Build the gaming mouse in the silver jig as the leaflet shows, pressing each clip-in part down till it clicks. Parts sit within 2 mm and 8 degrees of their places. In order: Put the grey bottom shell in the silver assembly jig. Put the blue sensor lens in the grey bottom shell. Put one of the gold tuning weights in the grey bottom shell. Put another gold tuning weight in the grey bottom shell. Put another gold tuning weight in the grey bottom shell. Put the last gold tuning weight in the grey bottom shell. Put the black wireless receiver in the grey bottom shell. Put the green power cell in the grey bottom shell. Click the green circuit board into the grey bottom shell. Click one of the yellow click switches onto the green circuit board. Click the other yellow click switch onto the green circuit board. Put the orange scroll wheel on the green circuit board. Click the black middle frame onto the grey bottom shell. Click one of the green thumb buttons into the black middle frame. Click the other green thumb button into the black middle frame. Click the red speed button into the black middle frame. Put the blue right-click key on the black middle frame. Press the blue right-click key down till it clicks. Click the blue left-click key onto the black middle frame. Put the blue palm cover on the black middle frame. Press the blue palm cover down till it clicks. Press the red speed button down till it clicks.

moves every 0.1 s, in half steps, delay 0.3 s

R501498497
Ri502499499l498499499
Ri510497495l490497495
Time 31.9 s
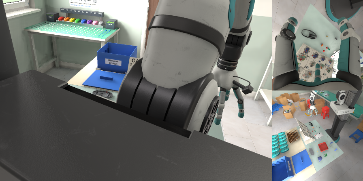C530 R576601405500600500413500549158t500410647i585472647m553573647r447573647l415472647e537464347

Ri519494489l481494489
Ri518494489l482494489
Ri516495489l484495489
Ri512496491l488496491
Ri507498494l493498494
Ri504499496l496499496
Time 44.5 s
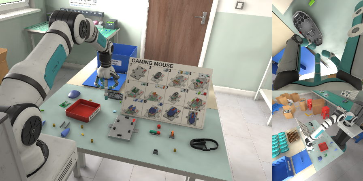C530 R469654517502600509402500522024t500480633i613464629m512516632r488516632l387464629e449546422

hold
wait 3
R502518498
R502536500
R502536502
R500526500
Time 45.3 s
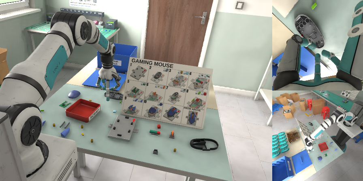C530 R469656517502600509402500522024t500480633i613464629m512516632r488516632l387464629e449547422

hold
R500502496
hold
R502498498
hold
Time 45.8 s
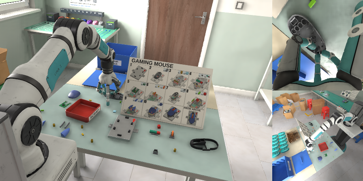C530 R469663517502600509402500522024t500480633i613464629m512516632r488516632l387464629e449551424

hold
Rt500502500m499499500r501499500
Rt500505500m497496500r503496500
Rt500505500
Rt500505500m497496500r503496500
Rt500505500m497496500r503496500
Rt500505500m497496500r503496500
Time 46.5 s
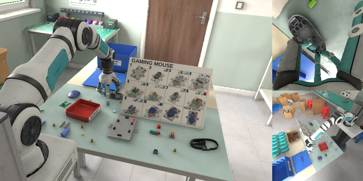C530 R469663517502600509402500522017t500484633i613464629m510514633r490514633l387464629e449551424

Rt500505500m497496500r503496500
Rt500501499m500499499r500499499
Rt500503497i498500502m498498497r502498497l502500502
Rt500505495i495501504m497496495r503496495l505501504
Rt500507494i494502505m496495495r504495495l506502505
Ri494502505r503495496l506502505
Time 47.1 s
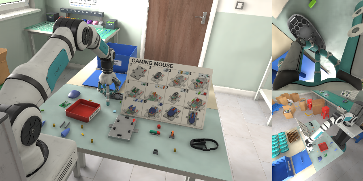C530 R469663517502600509402500522009t500488633i613464629m507510633r493510633l387464629e449551424

Ri494502505l506502505
Ri494502505m496494496l506502505
Ri494502504l506502504
Ri494502504l506502504
R502492498i494502504l506502504
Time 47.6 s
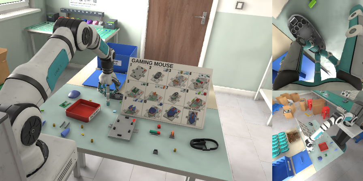C530 R469663517502600509402500522008t500489632i605466636m507510632r493510632l395466636e449551424

R502484498i493502504l507502504
R500482498i493502504l507502504
R500478496500502500500i493502504l506502503
R499458490500508500500i494502503l505502503
R496438480500514500500
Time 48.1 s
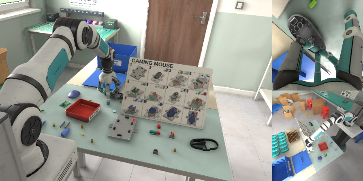C530 R470661517502600509402500522008t500489633i596469641m507510633r493510632l405469642e449550423

R485442447500526500500
R474458414500538500500
R470474396500546500500
R468488386500554502500
R467498382498558502500
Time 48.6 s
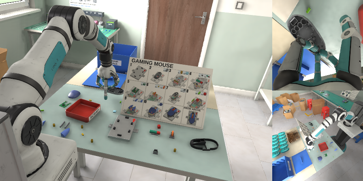C530 R467649509503600508407500538008t500489633i590471645m507510633r493510632l410471645e446533415

R469498382498562500500
R491498384498564500500
R524498389498564500500
R562500410498564500500
R593500435498562500500
